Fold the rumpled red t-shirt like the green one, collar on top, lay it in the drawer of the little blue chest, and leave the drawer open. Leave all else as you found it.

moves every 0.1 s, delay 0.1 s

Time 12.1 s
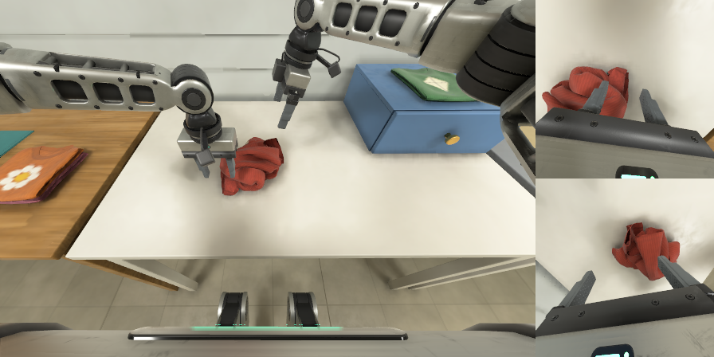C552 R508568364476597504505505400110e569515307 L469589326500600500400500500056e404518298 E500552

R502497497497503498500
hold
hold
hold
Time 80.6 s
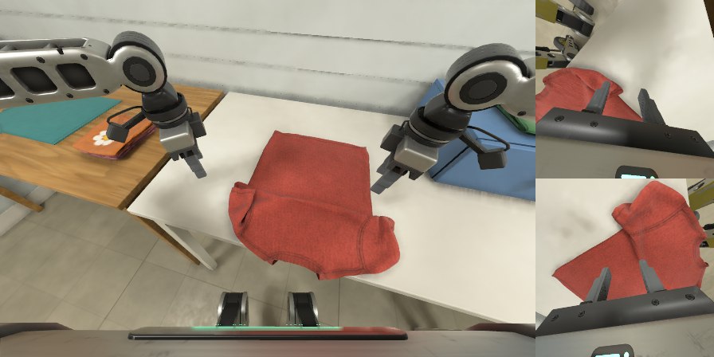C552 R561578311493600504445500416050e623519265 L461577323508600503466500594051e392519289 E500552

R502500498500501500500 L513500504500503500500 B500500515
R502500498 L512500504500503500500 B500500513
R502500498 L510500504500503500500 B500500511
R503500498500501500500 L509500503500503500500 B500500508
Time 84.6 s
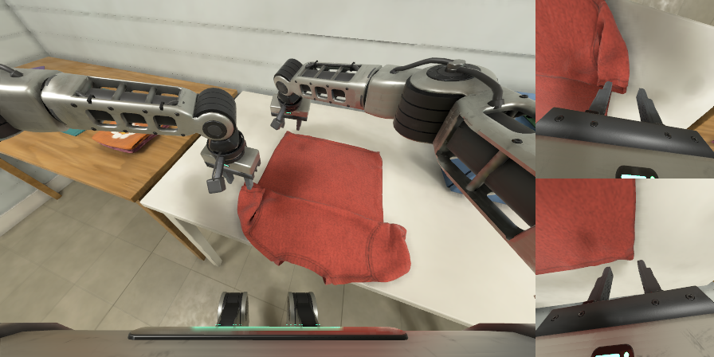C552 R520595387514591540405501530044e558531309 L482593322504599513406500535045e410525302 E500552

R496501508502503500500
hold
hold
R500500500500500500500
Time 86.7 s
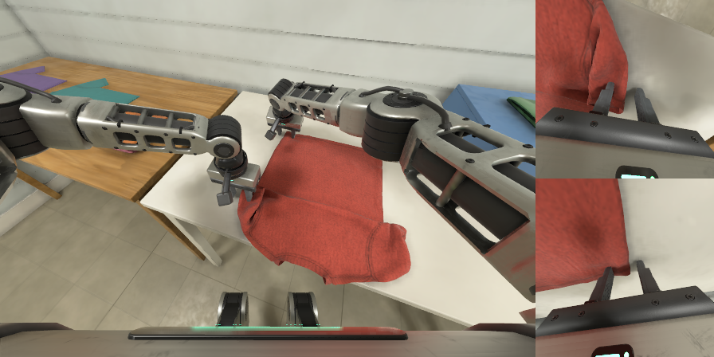C552 R518606389515590541406500534041e548539308 L481605320502600507404500528038e412533302 E500552

R501501499500500500493 L501500500500500500495
R502501499500500500487 L502500499500500500490
R503501499 L503500499
R503501499500500500495 L503500499500500500494
R504501499 L503500500
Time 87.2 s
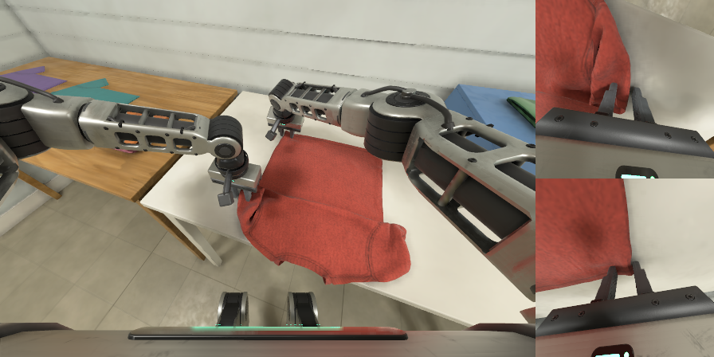C552 R519606389515590541406500534028e549539308 L482605320502600507404500528028e412533303 E500552

R503501500500500500494 L503500500500500500495
R503501499 L502500499
R503501499500500500495e504496501 L502500499500500500495
R503501499 L503500499
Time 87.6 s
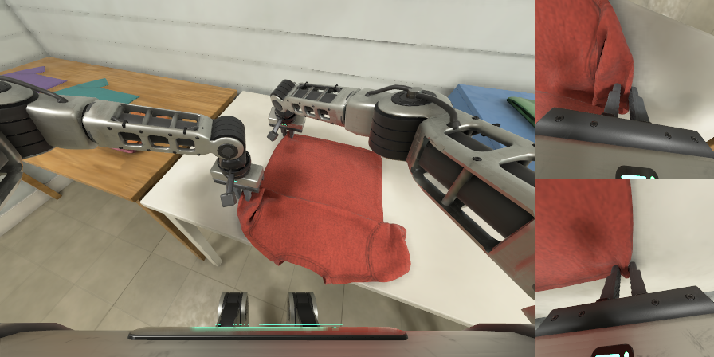C552 R520606389515590541406500534017e551539308 L483605319502600507404500528017e413533303 E500552

R503501499499500500496 L503500500500500500497
R504501499 L502500500
R503501499500500500495 L502500499500500500495
R503500499 L503500499
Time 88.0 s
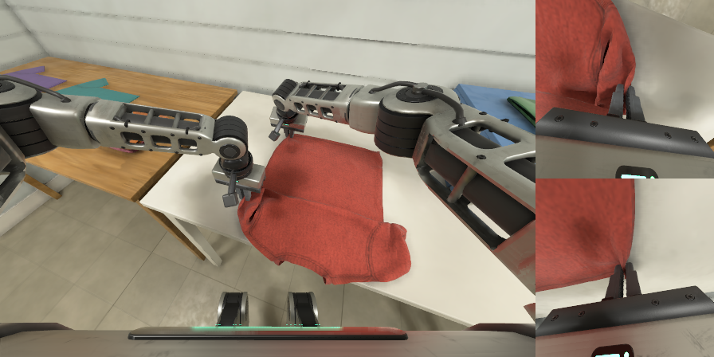C552 R521606388515590541406500534007e553538309 L484605319502600507404500528007e414533304 E500552

R503501499 L503500500
L502500500
hold
hold
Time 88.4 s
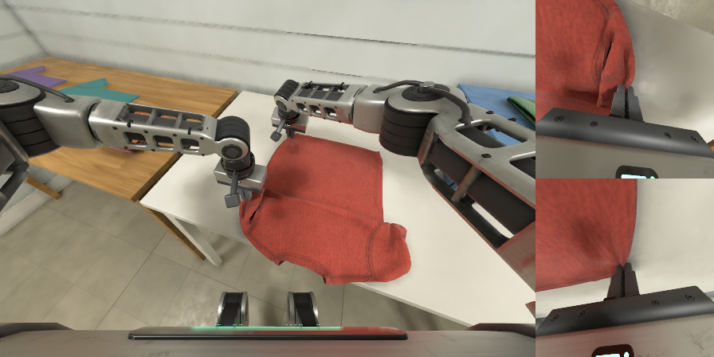C552 R522606388515590541406500534003e554537309 L485605319502600507404500528003e415533304 E500552

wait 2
R500499501 L498497500500498500500
R499498501 L495494500500496500500
R498497501 L494491500500495500500e494492498
R498496501 L493489499500494500500e495491498
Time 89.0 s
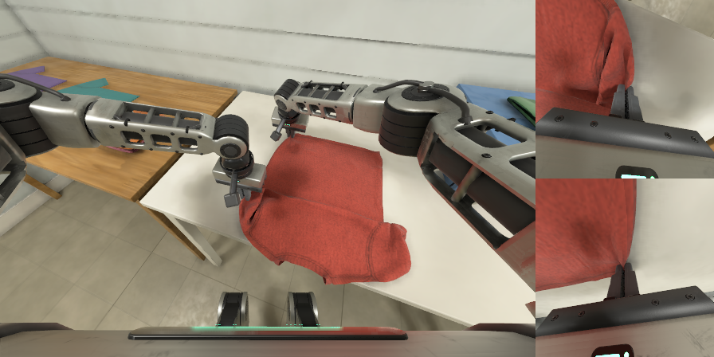C552 R522606388515590541406500534003e554537309 L484604319502600507403500525003e414533303 E500552

R498495502 L492490499500493500500
R497495502 L492492499500492500500
R497496501 L491497499499491500500
R497497501 L490500499499491500500
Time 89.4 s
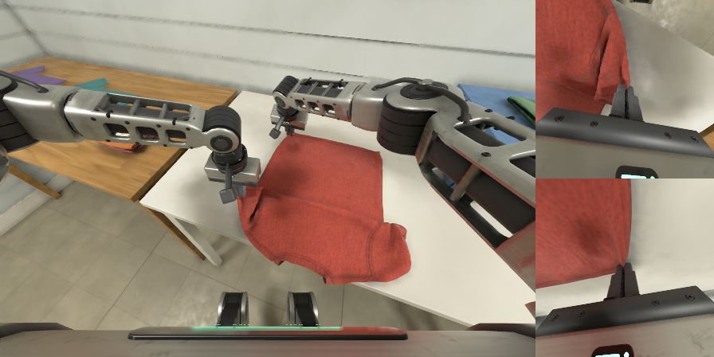C552 R521604388515590541406500534003e553536309 L481600318501600507401500516003e411529302 E500552

L490502498500490500500
R498499501 L489502498500489501500
R499500501 L489503498500489501500
R499501501 L490503499500490500500
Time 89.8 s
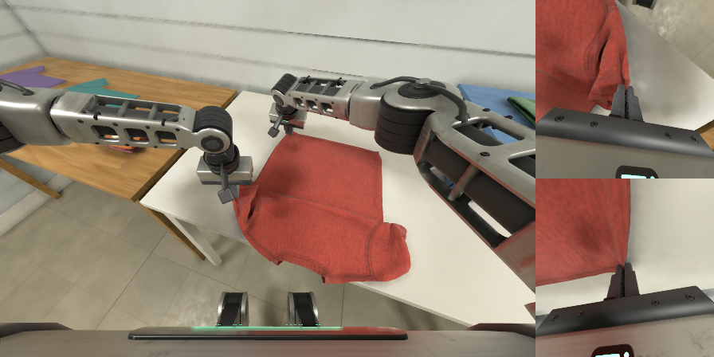C552 R520603389515590541406500534003e552536309 L477600318500600507400500500003e408530300 E500552

R499501501 L492502499500492500500
R499500501 L494501499500494500500
L496500499500496500500
hold
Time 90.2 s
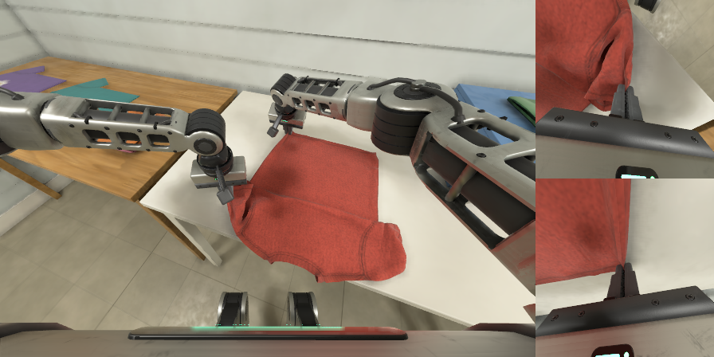C552 R520603389515590541406500534003e551537309 L473601317499600507401500488003e405531299 E500552

L500500500
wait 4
R500499501
hold
hold
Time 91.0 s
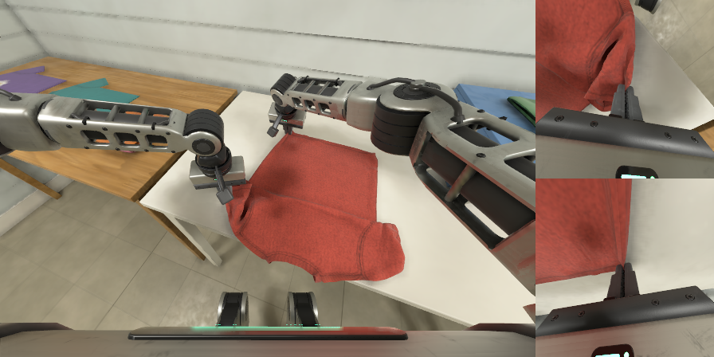C552 R520603389515590541406500534003e551537309 L473601317499600507401500487003e404531299 E500552

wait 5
L500500498500499500500
L500500497500498500500
R499500501 L499500496500497500500
R498500501 L499500495500497500500
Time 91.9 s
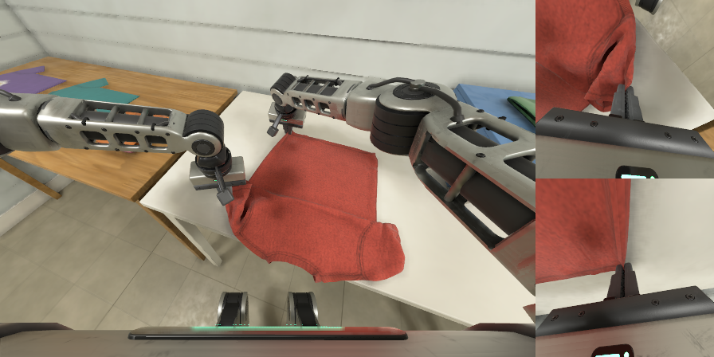C552 R520603389515590541406500534003e550537309 L473601316499600507401500485003e404531298 E500552

L499500494500497500500
R499500501 L500500493499496500500
R499500501 L500500494499496501500
L499500494500497501500
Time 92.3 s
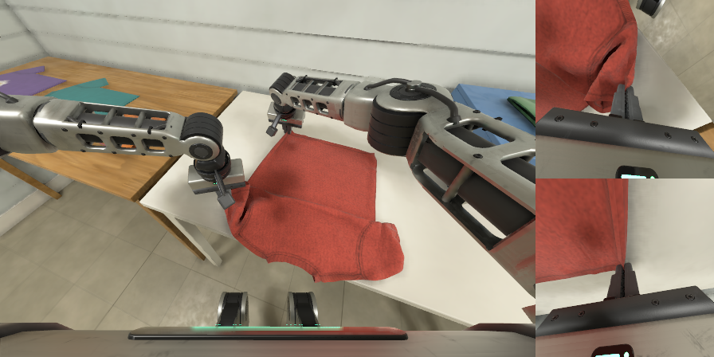C552 R519603390515590541406500534003e549537308 L473601314499600507402500480003e404531298 E500552

R499501501 L499500495500498500500
L500500496500498500500
R499500500
hold
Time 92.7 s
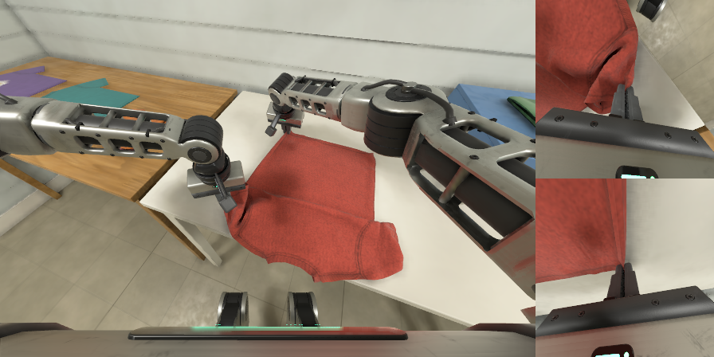C552 R519603390515590541406500534003e548537308 L473601312498600507403500477003e404531298 E500552

hold
hold
R501498501500500501500 L501495500500502500500
R501495500 L502489500500504500500e501492501
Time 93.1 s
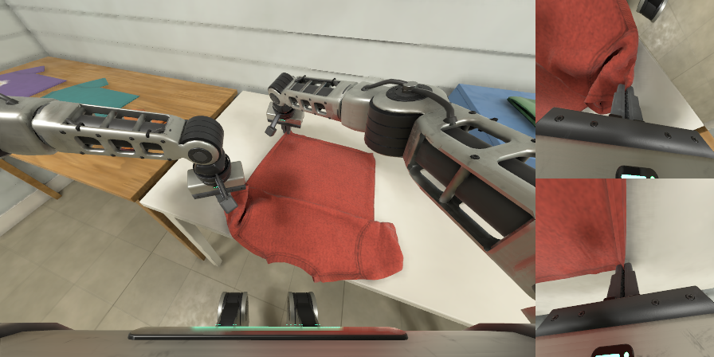C552 R518603390515590541406500534003e548537308 L473601312498600507403500477003e404531298 E500552

R502493500501500501500 L504485499500505500500e503489502
R502493500501500501500 L505485499499506500500e503490503
R503493499500499502500 L507483499499507500500
R504493498500499502500 L509482499500507500500
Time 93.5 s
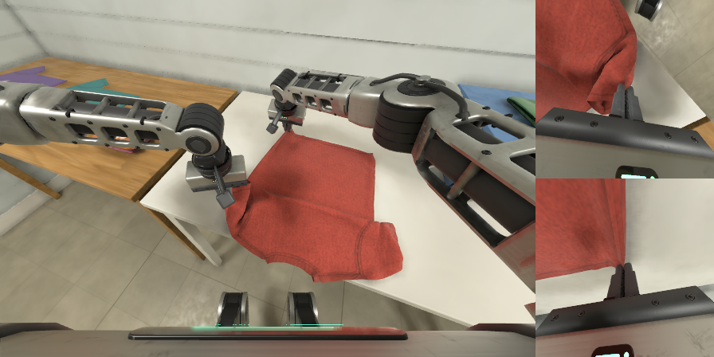C552 R519600390513590542406498534003e551535309 L475595312499600507401500485003e405527299 E500552

R505492499500499502500 L511482498500508500500
R505492499501499502500 L513482497500508500500
R506492498501499502500 L515482497500508500500
R508492497 L518483496500509500500
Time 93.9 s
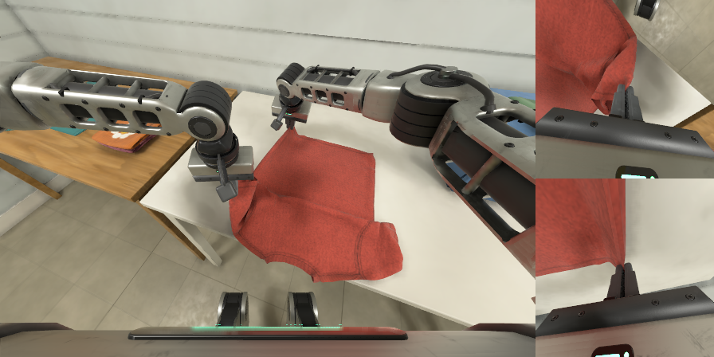C552 R521597389510590543406495532003e557533309 L480586311500600507400500497003e408524300 E500552

R509493497500499502500 L520485495499510500500
R509494497500499502500 L522486494500510500500
R510495497500499502500 L524488494500510500500
R511496496500499502500 L525491493500510500500
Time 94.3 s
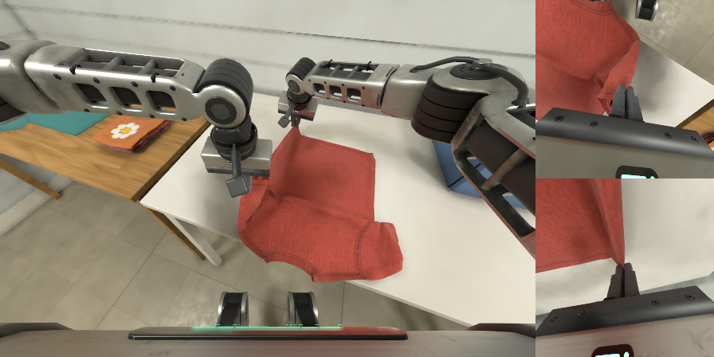C552 R525594387507590543405493531003e564531309 L489580308501600507401500512003e415520304 E500552

R512497496501499503500e520495497 L526494491500510500500
R511498496501499503500e518495497 L526497491500510500500e526496507
R511499496500499502500 L526500491500511500500e526495506
R512501496500499502500 L526503491500511500500
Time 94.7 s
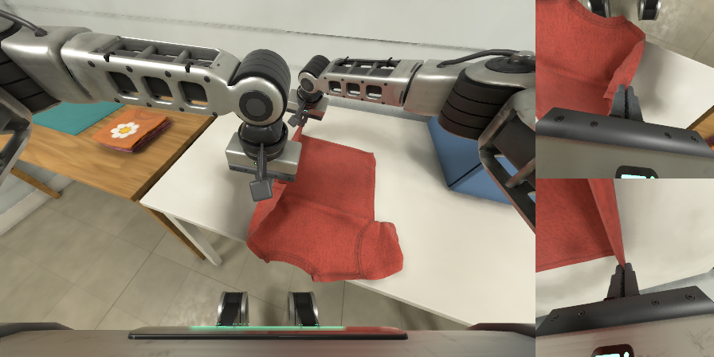C552 R530592386503590544405489530003e572529307 L500578305501600507404500527003e426519307 E500552

R512504495500499503500 L525506490500510500500
R511504496501499503500 L525508491500510499500
R510505496501499502500 L523511492500510499500
R510506497500499502500 L521514492500510500500
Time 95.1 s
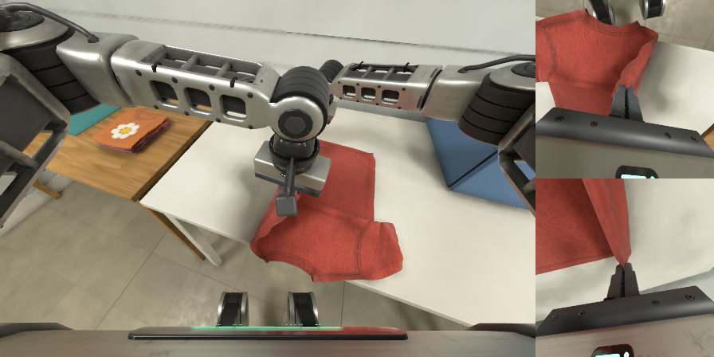C552 R535594384499590545405485528003e579529305 L511581301503600507409500541003e437519309 E500552

R509507497500499502500 L519516493500510500500
R508507497500499502500 L517516494500509500500
R506508498501499502500 L514517494499509500500
R506508498501499502500 L512518495500509499500
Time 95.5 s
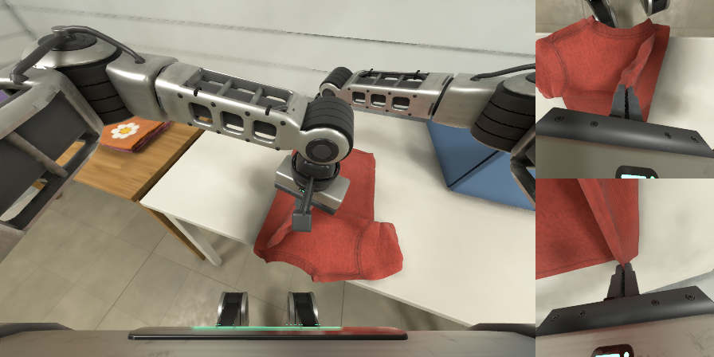C552 R539597382496589545405483527003e584531303 L519587298503600506416500554003e446524310 E500552

R505508498500499502500 L510518497500508499500
R504508499500499502500 L508517497500507500500
R503508499 L507516497500507500500
R502507499501499502500 L505515498500507500500
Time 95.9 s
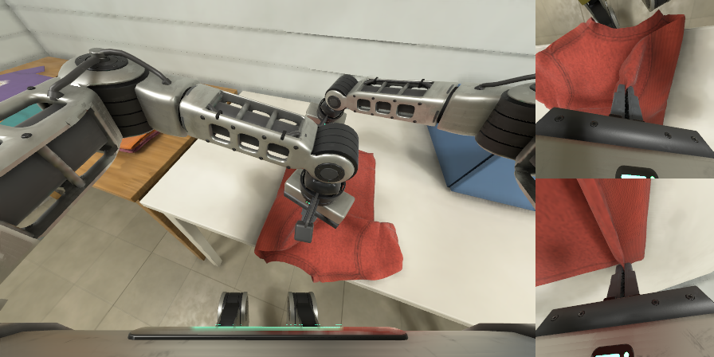C552 R541600382493589545405480525003e587533302 L523595296504600505423500564003e451528310 E500552

R502506500 L503514499500506500500
R502505500 L502512499500505500500
R501503500 L501507499
hold
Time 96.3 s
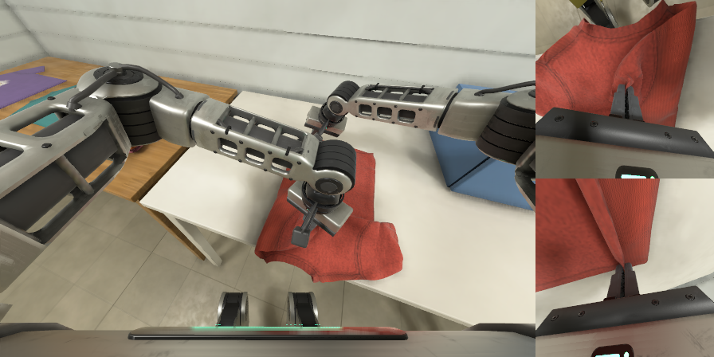C552 R542603381491589546406478524003e588535301 L525601296505600505428500570003e453532309 E500552

L500500500
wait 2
R500501500 L500501500
R500503500500500500510 L501503500500500500510
R502503499500500500507 L502503499500500500507
R505501498500500501517 L504501497500500500515
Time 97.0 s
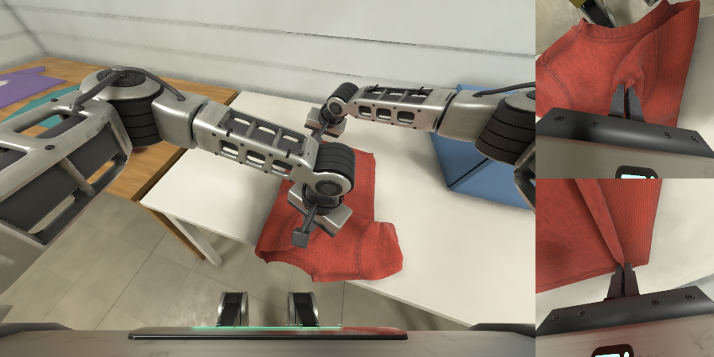C552 R542604381492589545405478525013e588535301 L525602296505600505428500570014e453532309 E500552

R508500497 L506500496
R509500497500500500510e507496497 L508500495500500500510e510497498
R509500497 L507500496
R507498497 L505498497
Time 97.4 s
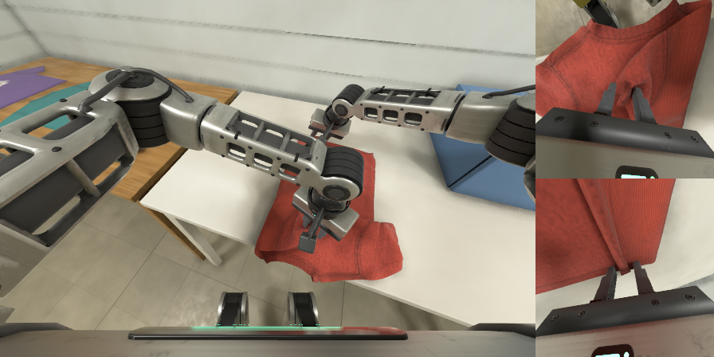C552 R545604380491589546406478525030e591535300 L528602294505600505428500570030e456533309 E500552

R505494497 L502494499
R502487497500500500504 L500488501500500500504
R500482496 L498483502
R500479496 L498480502
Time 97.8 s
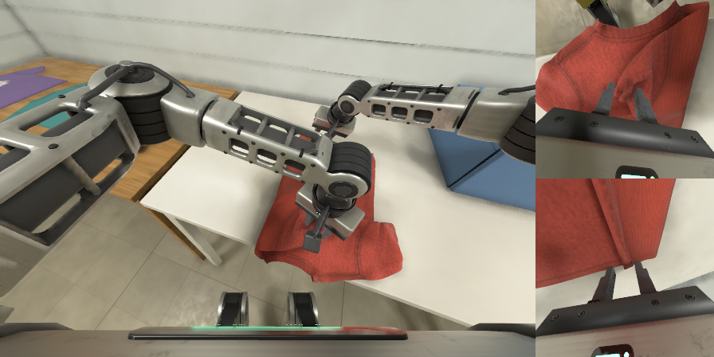C552 R547600379491589546406478525034e593533298 L528598294505600505428500570034e457531309 E500552

R500479496 L498480502
R500481494 L497482504500500500503
R499485488499498499500 L492487509501497500500
R498490482497496498503e509490495 L486491514501494500500
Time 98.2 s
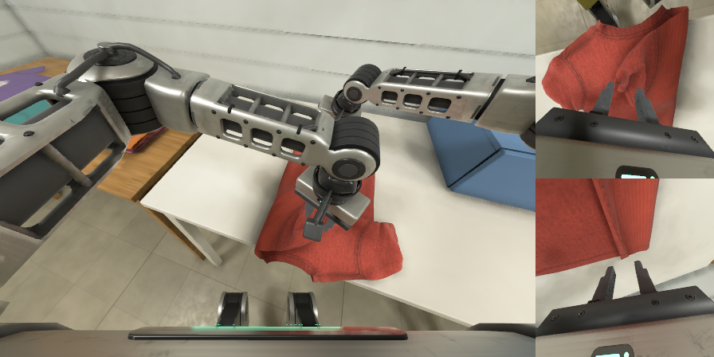C552 R547591376491589545405478524034e596529297 L527590295505600505428500569037e455527309 E500552

R497492476496494498500e509490493 L480493518502491499500
R497493472496493497500e511492492 L476493522502489499500
R496493469496492497500e510493492 L473494524502488499500
R496493467495492497500 L471494527503487499503
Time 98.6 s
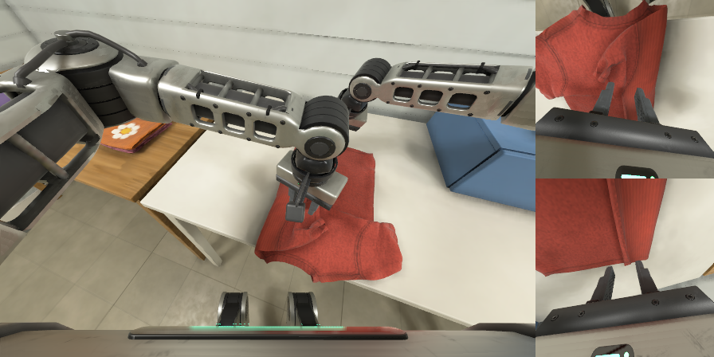C552 R545588365491591540403483516037e600526294 L518588304505600508419499558037e446525310 E500552

R496494464495491496500 L468494528503485499500
R496493463495490496503 L467493530503484499500e467491495
R496495462494490496500e508492492 L466495529503484500500
R496494462494490495500 L466495530503484500500
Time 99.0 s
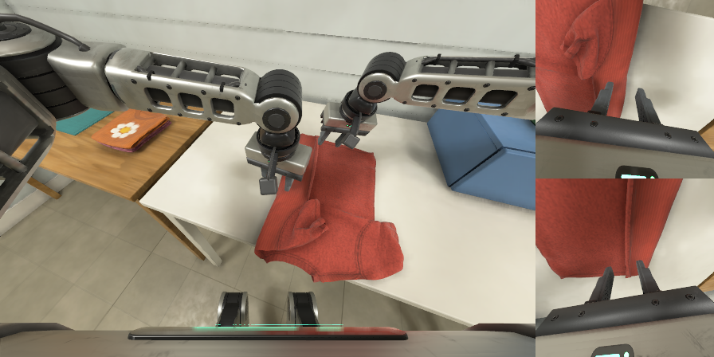C552 R544584349491594532401489503040e605522290 L504584316504599514408499539040e432521309 E500552

R495494462494490495500 L465495530504484499500
R495495463494490496500 L466496529503485499503
R496496465494491496500 L468495528503486499500
R497496467495491496503 L470496527503486499500
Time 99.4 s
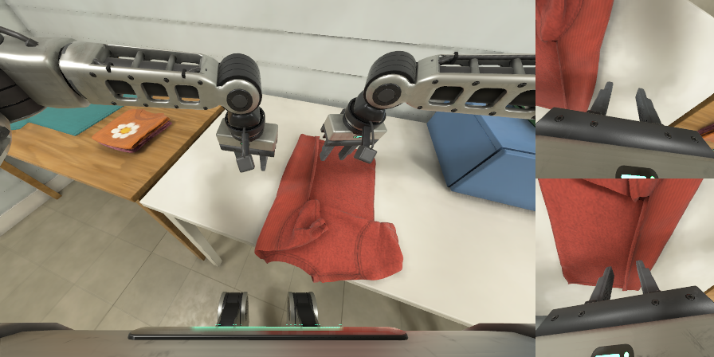C552 R542582333493597523401495489040e608519287 L489582329502598519401499516043e419520305 E500552

R497496470495492497500 L473496524503487499500
R497496474495493497500 L476497521503488500500
R497497478496494498500e500494499 L480497518502490500500
R498497482497495498500 L483498514501493500500
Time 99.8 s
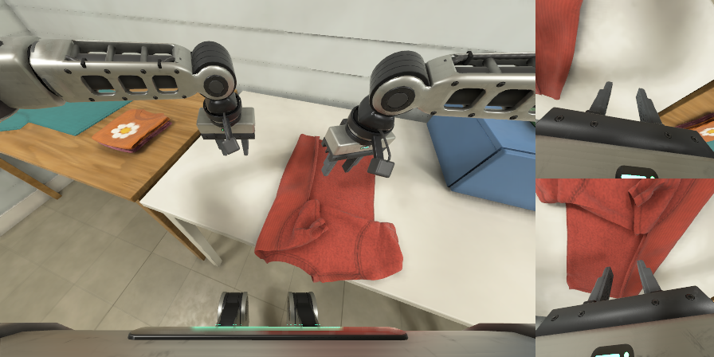C552 R540580321496599515403499478043e609518285 L478581339499597523400500497043e411520302 E500552

R499498490 L491498508501496500500
hold
R500501500 L500500500
hold
L500500500
